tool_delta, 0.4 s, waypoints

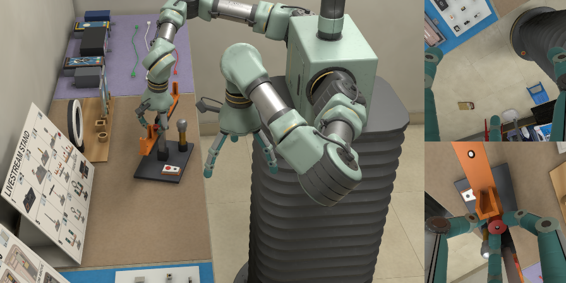R -181 981 1438, -10 99 9, -49 -13 86, 24, tips 0 -22 144, 18 9 143, -16 9 143. L 51 770 1002, 0 100 0, -8 0 100, 142, tips 0 82 147, 71 -41 147, -71 -41 147. Base. Camera 1959, -1 59 81, 100 1 0

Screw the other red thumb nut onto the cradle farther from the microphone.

R501503499502497496515t500496504i504504504m494505504 L500500500500500500500 B500500500
